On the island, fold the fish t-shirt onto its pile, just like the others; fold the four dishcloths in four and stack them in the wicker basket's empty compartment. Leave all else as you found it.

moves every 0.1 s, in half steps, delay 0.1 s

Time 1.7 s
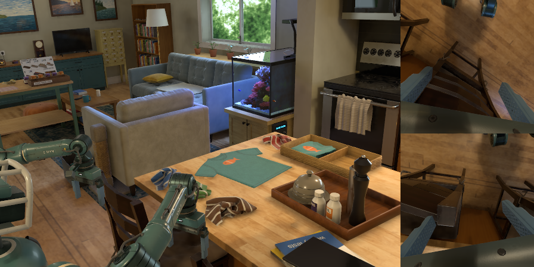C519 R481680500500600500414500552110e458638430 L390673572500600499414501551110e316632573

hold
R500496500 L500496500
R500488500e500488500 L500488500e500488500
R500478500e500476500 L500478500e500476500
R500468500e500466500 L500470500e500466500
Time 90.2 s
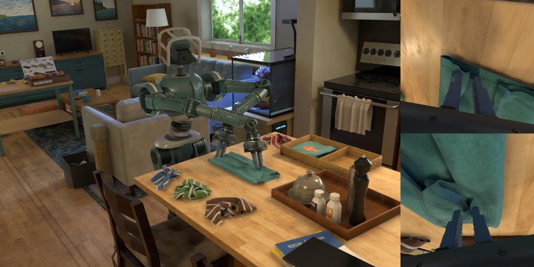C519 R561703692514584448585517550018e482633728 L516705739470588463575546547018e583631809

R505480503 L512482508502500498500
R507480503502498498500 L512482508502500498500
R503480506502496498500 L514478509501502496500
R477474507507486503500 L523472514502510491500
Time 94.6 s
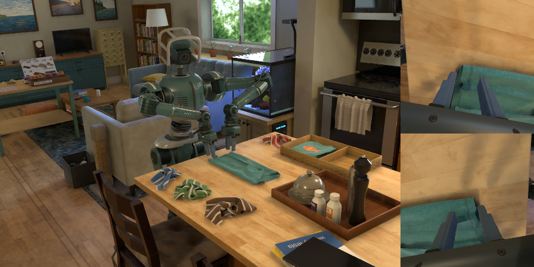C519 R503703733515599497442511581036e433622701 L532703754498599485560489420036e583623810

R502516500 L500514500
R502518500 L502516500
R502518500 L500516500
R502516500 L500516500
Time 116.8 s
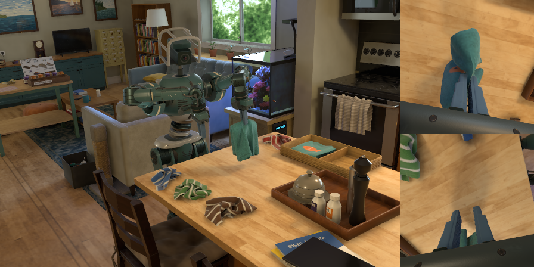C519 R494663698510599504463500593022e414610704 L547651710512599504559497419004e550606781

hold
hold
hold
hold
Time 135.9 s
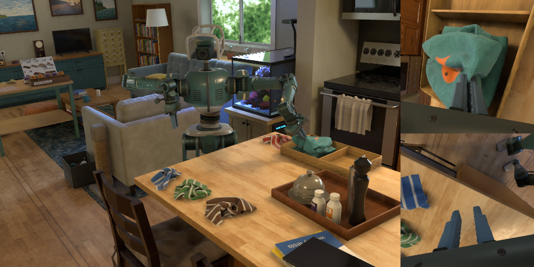C519 R458663737510599497524500597022e397610788 L625684732554581524434558452004e612622789

L488528492505500493500
L490528492505500493500e475510476
L488528492505500493500
L486526493505500493500
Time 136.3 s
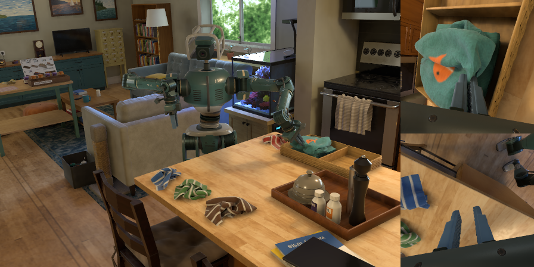C519 R459663737510599497524500597022e397610788 L622690730558576528438564454004e607625784

L489524494505500493500
L495514495
hold
L500502500
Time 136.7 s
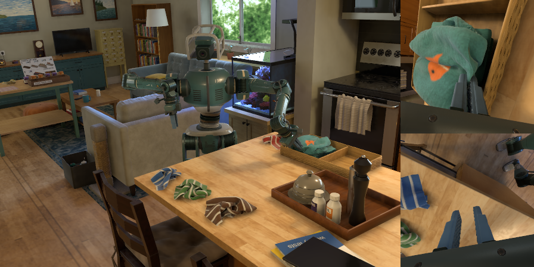C519 R458663737510599497524500597022e397610788 L621693729561574529440567456004e604628781

hold
L500500500
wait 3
L498502498502500500526
L495504497
hold
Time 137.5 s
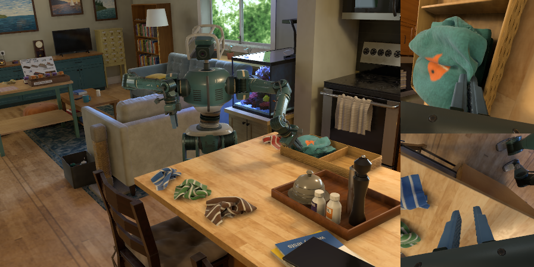C519 R458663737510599497524500597022e396610788 L621694729561574530440567456011e603628781

hold
hold
hold
hold
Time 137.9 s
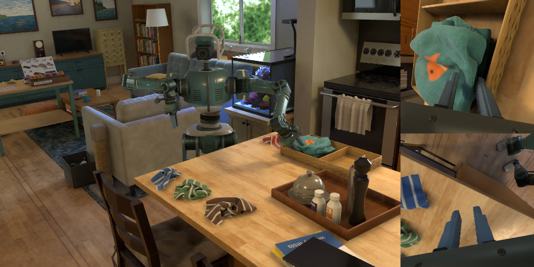C519 R458663738510599497524500597022e397610788 L621693729561573530441567456029e603628781

hold
L493494495498502502540
L488484490497502505540
L486476491497500505540
L488474492497500505540
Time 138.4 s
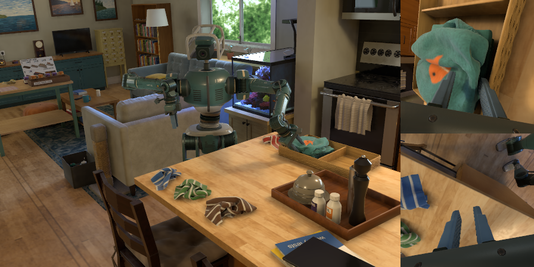C519 R458663737510599497524500597022e396610788 L619691728560575528439565456048e603627781

L488474490497500505540
L488476490498500502538
L488476490498500502500
L491474494497498505500
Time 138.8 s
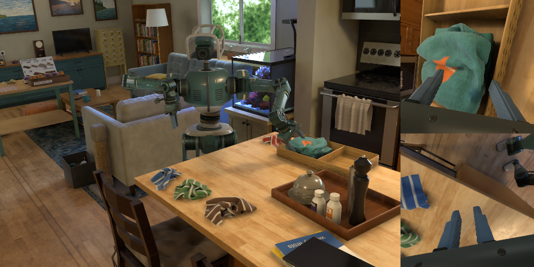C519 R458663737510599497524500597022e396610788 L616686726558577527437563455084e602624781

L504458501488496511500
L518444509481494518500
L525436511480492520500e548464548
L524434509480492520500e542466549
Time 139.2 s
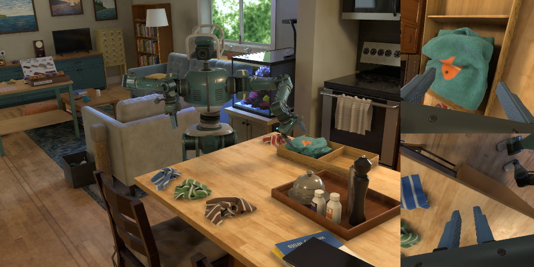C519 R458663737510599497524500597022e397610788 L618676726549585520433551446100e610618788

L524434509480492520500e540474549
L524436509480492520500e538482548
L524434509478492521500e536486546
L524434509478492521500e531488543
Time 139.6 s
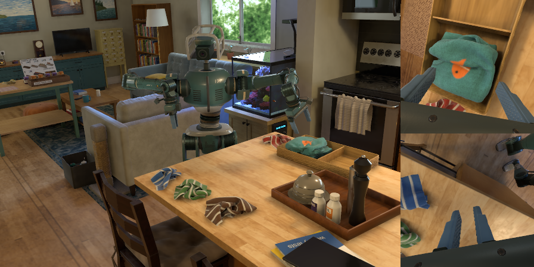C519 R458663737510599497524500597022e397610788 L623661728533594508430530435100e618613799

L524434509480492520500e524488540
L522438510482492520500
L513464506488496513500
L504488501
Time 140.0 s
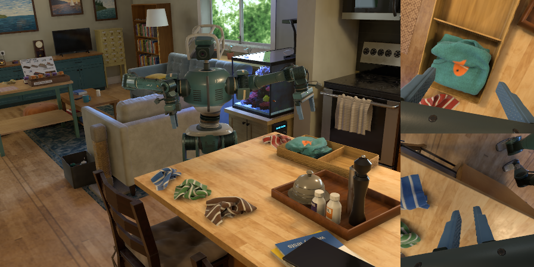C519 R458663737510599497524500597022e396610788 L628648731518598494431509428100e623612806

hold
L500500500
L503502504500498500500
L514506511500486502500
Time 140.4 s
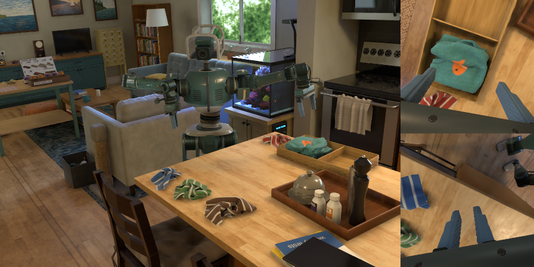C519 R458663737510599497524500597022e396610788 L628647731518598494431508428100e623612806

L527512521499472506500
L534514526498466509500
L534514528498466511500
L532514528498468511500
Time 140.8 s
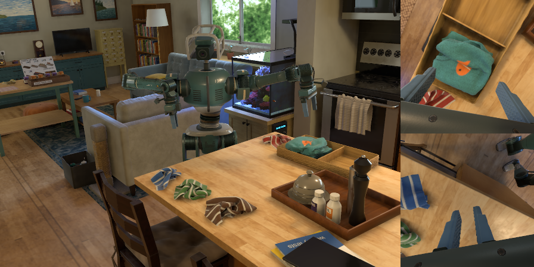C519 R459663737510599497524500597022e397610788 L634650735514599496447504415100e626614810

L532516526500468508500
L532514526500468508500
L532514526498468509500
L532514526498466509500
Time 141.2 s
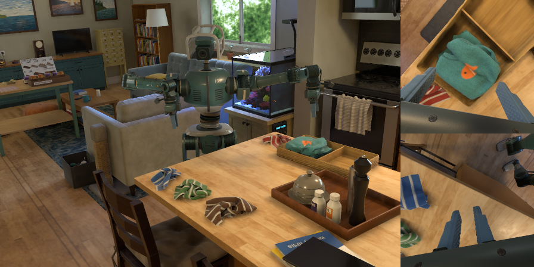C519 R458663737510599497524500597022e397610788 L641653741508600498469501405100e629618815

L534514526498466509500
L533512524498468509500e510504518
L531512524498468511500
L532512526498468511500
